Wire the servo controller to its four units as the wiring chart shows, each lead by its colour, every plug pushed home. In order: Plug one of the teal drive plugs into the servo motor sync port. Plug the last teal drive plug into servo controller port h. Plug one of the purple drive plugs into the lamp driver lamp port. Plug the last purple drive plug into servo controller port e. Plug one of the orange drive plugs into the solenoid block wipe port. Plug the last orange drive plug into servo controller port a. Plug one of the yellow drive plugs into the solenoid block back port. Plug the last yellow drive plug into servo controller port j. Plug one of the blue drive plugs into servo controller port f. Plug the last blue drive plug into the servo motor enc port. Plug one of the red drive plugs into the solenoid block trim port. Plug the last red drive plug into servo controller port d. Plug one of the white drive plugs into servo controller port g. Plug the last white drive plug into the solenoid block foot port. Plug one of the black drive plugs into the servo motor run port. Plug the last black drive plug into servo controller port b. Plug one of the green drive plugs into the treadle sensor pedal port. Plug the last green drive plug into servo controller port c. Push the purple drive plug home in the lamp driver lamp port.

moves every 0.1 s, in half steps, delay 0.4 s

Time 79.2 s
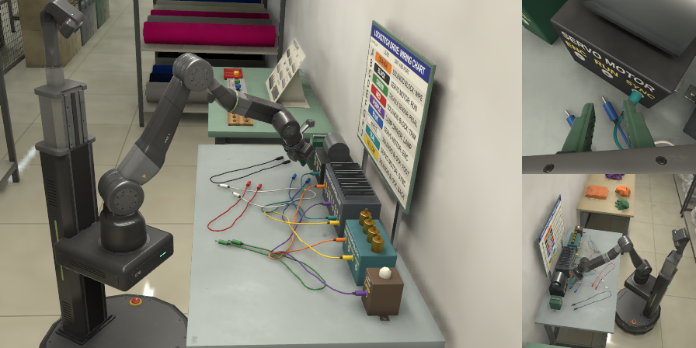C525 R555708718542581540569500428030e455612669

hold
R496500500
R490500497
R488500495
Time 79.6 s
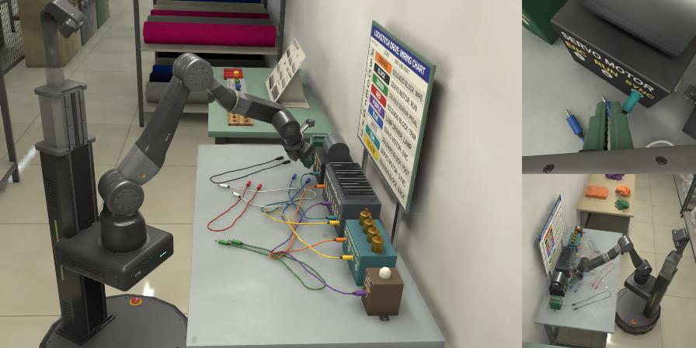C525 R556708718542581540569500428003e455612669

R488500495
R488502495
R488502495
R488502497
R488502497
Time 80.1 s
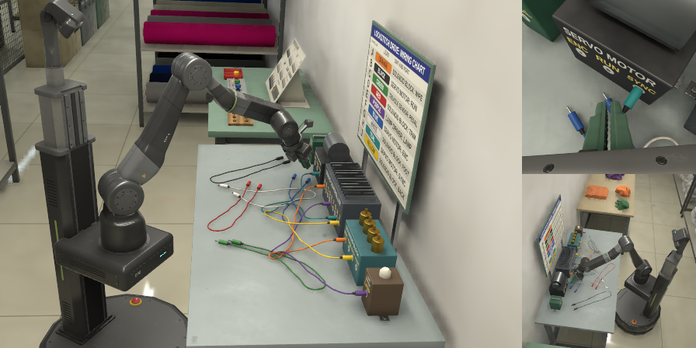C525 R554708717542581540569500428003e454611669

R488504497
R488504497
R488504497
R490504495
